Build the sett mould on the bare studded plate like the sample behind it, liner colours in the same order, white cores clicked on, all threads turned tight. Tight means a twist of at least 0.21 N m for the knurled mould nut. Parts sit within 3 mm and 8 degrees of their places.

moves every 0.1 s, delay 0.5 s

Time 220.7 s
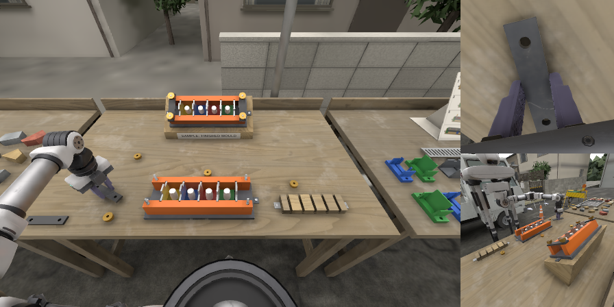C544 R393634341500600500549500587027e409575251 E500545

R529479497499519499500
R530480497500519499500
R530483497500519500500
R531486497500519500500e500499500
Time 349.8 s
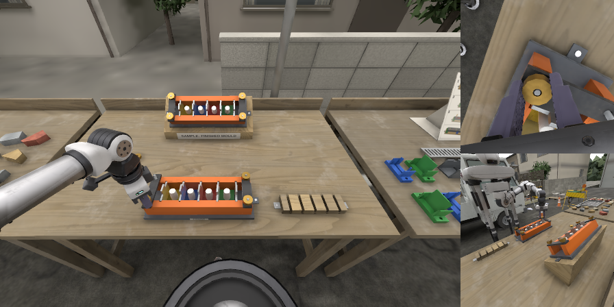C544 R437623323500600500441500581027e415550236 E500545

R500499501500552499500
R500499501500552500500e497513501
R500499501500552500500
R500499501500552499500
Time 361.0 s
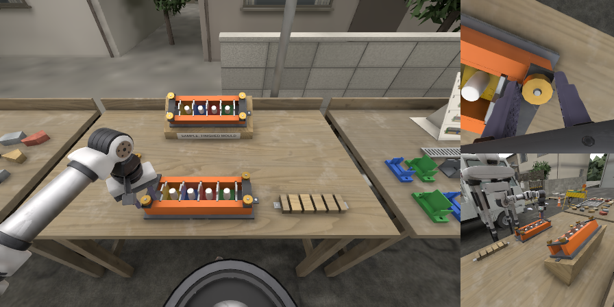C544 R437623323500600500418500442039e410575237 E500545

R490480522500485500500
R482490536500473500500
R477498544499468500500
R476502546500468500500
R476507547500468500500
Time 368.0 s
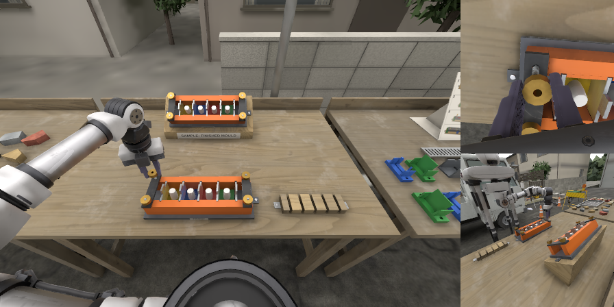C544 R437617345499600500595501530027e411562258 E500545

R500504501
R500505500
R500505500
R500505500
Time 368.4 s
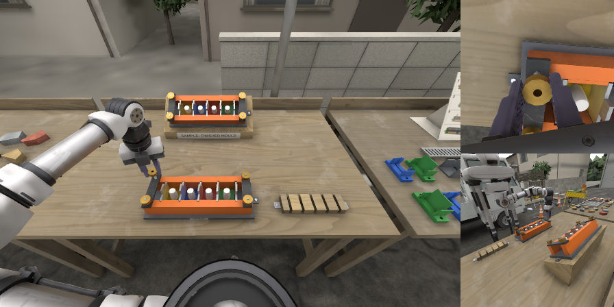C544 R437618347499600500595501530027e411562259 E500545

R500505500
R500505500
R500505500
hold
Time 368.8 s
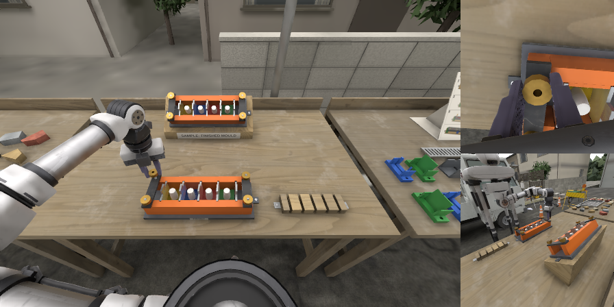C544 R437620347499600500595501530027e411563260 E500545

hold
R500502500500522500500
R501502501500544500500
R501501501499553500500
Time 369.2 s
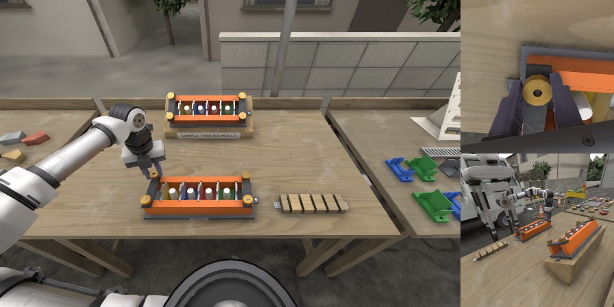C544 R437622347500600500595500530028e411564260 E500545

R501501501499554500500e499509502
R501501500499554499500
R501501500500554499500
R501501500500554499500
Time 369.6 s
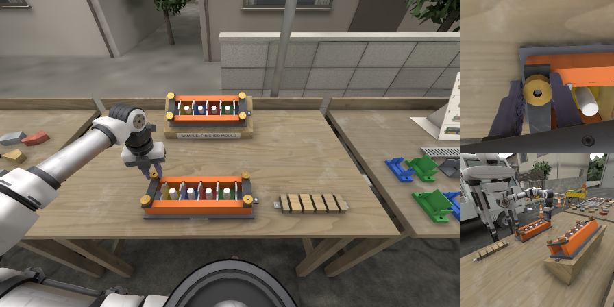C544 R437622347499600500600501499027e411566260 E500545

R500501501500554499500
R500501501499553500500
R500501500499553500500
R500501501500554500500
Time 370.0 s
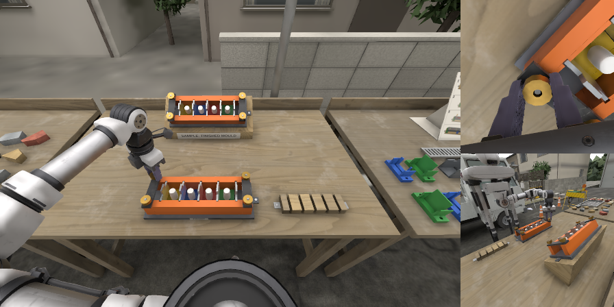C544 R437622347499600500569501428027e411569260 E500545

R500500501500554499500e499510499
R500500501500553499500
R500500501500553500500
R500500501500554500500
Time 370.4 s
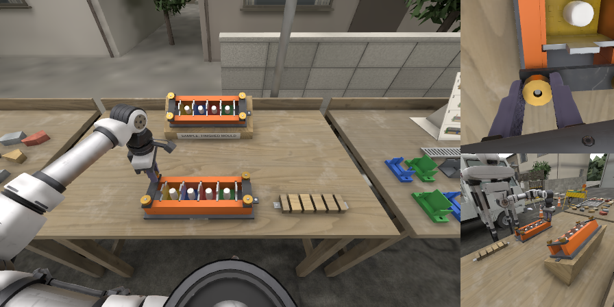C544 R437622347499600500496500400027e410571260 E500545

R500500501500554500500
R500500501500554500500
R500500501500550500511
R500500501500531500500
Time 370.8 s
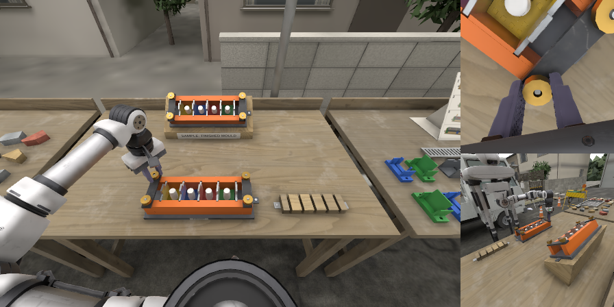C544 R437622346499600500426500433027e410573260 E500545

R501500501500511500500
hold
hold
hold
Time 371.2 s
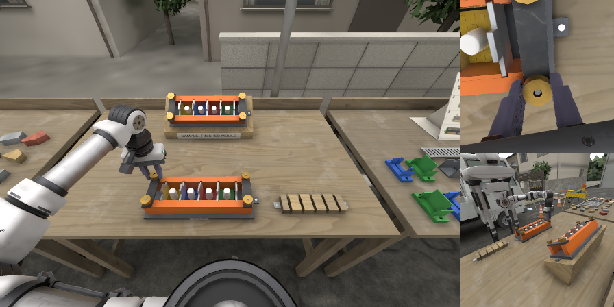C544 R437622346499600501400499505027e410574259 E500545

R500500500500496500500
R500500500500478500500
R500500500500459500500
R500500500500450500500e500499500
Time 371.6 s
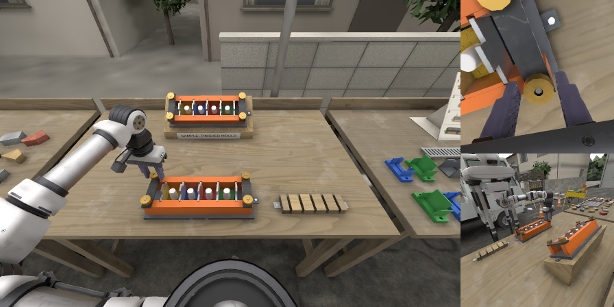C544 R437622346499600501401499515038e410575260 E500545

R500500500500448500500
R500500501500448500500
R500500501500448500500
R501500500500448500500
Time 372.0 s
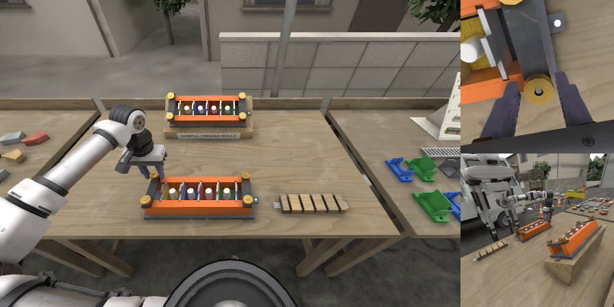C544 R437622346499600500401499483038e410574260 E500545

R500500500500448501500
R500500501501448501500
R500500501501448500500e500500500
R500500500500448500500
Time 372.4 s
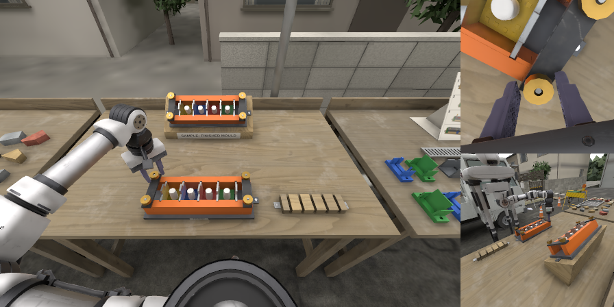C544 R437622347500600500441500419038e410572260 E500545

R499500500500448500500
R499500500501448500500
R499500500501448500500
R500500500500448500500
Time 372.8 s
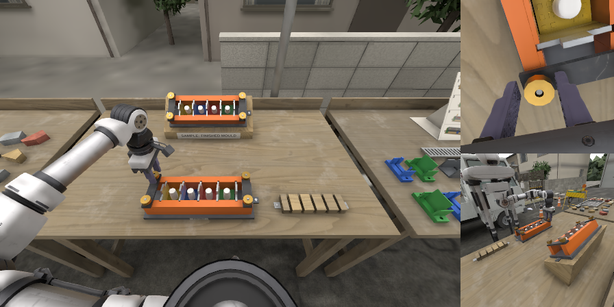C544 R437622347499600500515500401038e410571260 E500545

R500500500500448500500
R500500500500448501500
R499500500500448501500
R499500500500448500500
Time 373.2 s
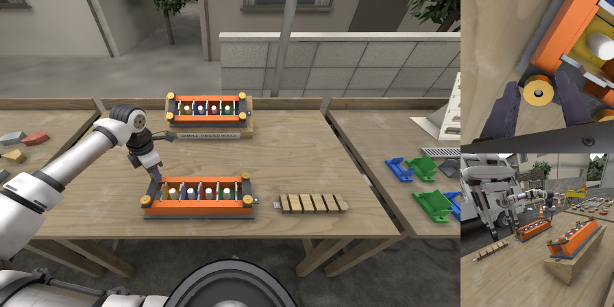C544 R437622347500600500581500441038e411569260 E500545

R499500500501448500500
R500499499501448501500
R500500499500448500500
R500500500500448500500e501494500
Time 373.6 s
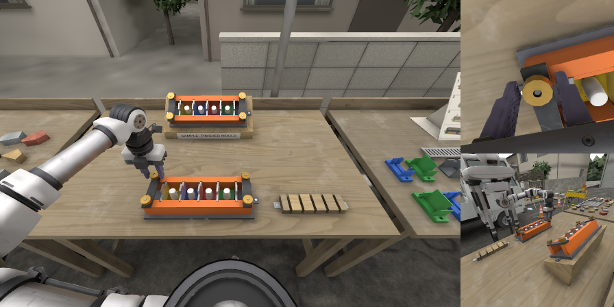C544 R437622347499600499599501515038e411565260 E500545

R500500500500448500500
R501500499500448500500
R500500499500448501500
R500500500500448501500
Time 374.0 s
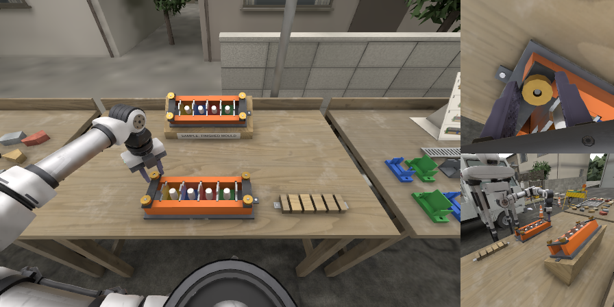C544 R437622347500600500560500580038e412562259 E500545

R501500500501451500485
R500500500501468500500e501497499
R500500500500487500500
R500500500
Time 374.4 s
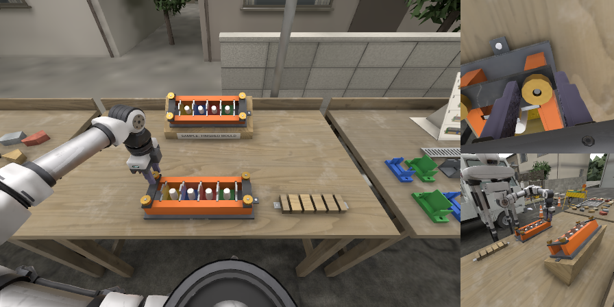C544 R437622346500600500486500599038e412558259 E500545

R500500500500499500500
hold
R500500500500500500495
hold
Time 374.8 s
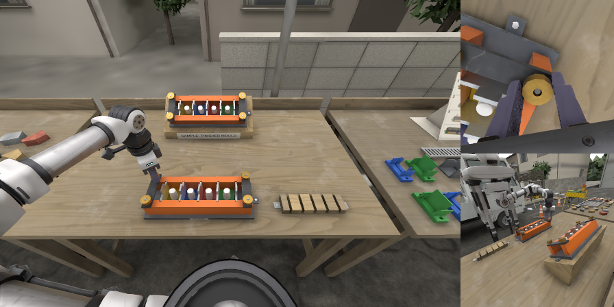C544 R437622346500600500441500581027e413556259 E500545

hold
R500500500500522500500
R500500500500544500500
R500500500500552500500
R500500501500552500500
R500500501499552500500
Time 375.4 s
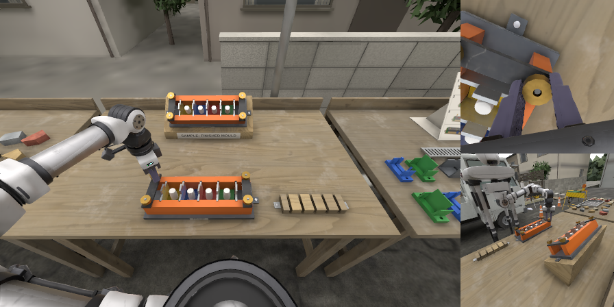C544 R437622346500600500441500580027e413556259 E500545

R500500501499552500500e498511503
R500500501500552500500
R500500501500552500500
R500500501499553500500
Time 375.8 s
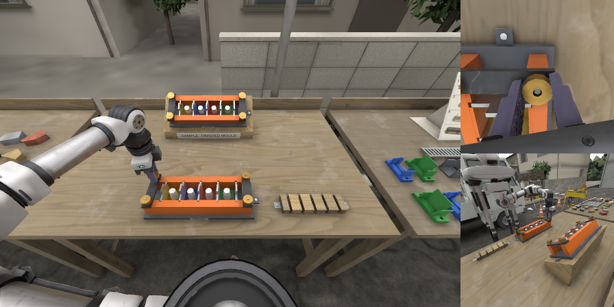C544 R437622346500600501498499600027e412559259 E500545

R500500501500553500500
R500500501500552500500
R500500501500552500500e499510502
R501500501500552500500
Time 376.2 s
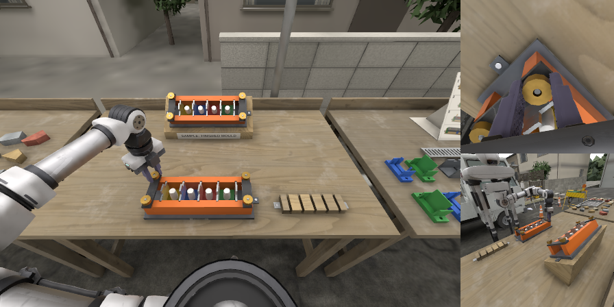C544 R437623347500600500569500573027e411564259 E500545

R501500501500552500500
R501500501499552499500
R501500501499553500500
R501500501500553500500
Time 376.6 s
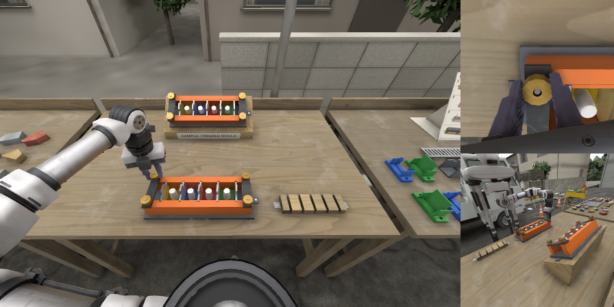C544 R437623347499600500600501503027e411567259 E500545

R501500501500552499500
R501500501500552499500e500507502
R501500501500552499500
R501500501500553500500
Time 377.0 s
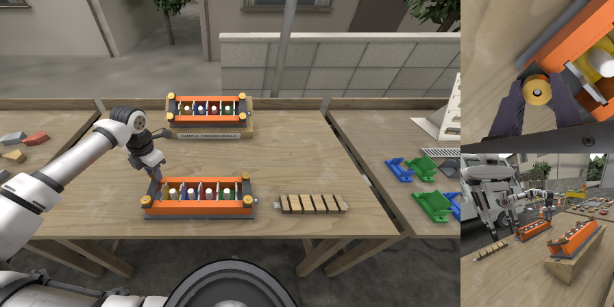C544 R437623347499600500573500432027e411569260 E500545

R501500501499553500500
R501500500499552500500
R501500500500552500500e500508502
R501500500500552499500
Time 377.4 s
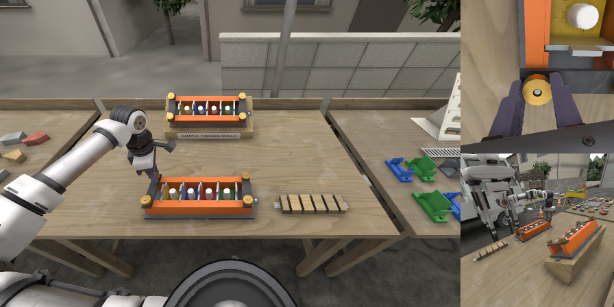C544 R437622347499600500503500400027e410571260 E500545

R501500500499553500500
R501500500499553500500
R501500500499549499511
R501500500500530500500
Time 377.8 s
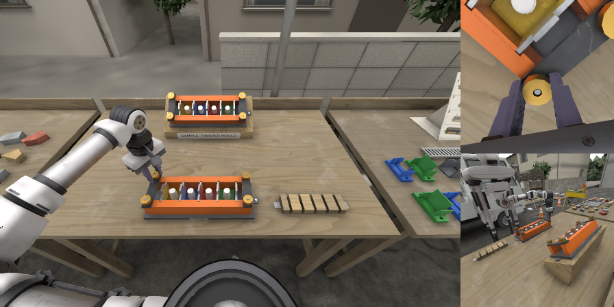C544 R437623346499600500432500427027e410574260 E500545

R501500500500511500500
hold
R500500500500496500500
R500500500500478500500
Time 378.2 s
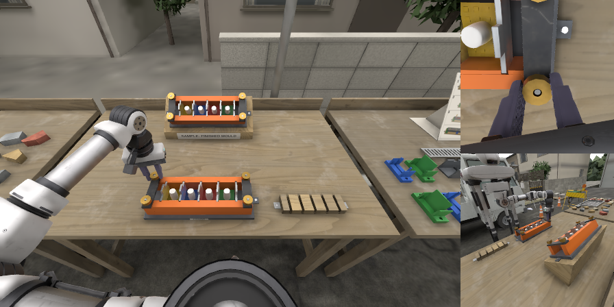C544 R437623346499600500400499496027e410575260 E500545

R500500500500459500500
R500500500500450500500
R500500500500448500500
R500500501501448500500
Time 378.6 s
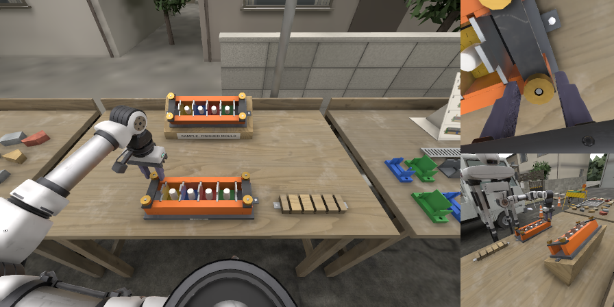C544 R437623346499600500401499514038e410575260 E500545

R501500501501448500500
R501500500500448500500e500499500
R500500500500448500500
R500500501500448500500
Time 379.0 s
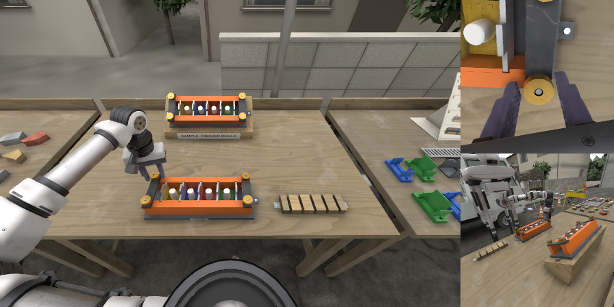C544 R437623346499600500411499455038e410574260 E500545

R500500501500447500500
R500500501501448500500
R499500500501448500500
R499500500500448500500
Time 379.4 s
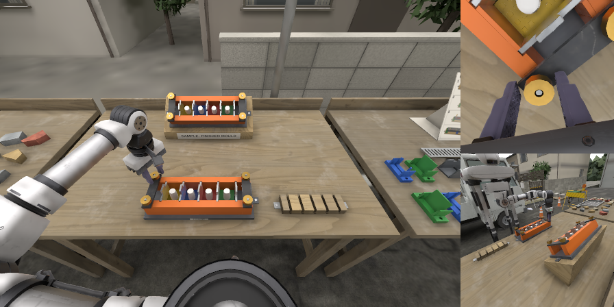C544 R437623347500600500468500405038e410572260 E500545

R499500500500448500500
R500500500500448500500
R500500500500448500500e500498499
R499500500500448500500
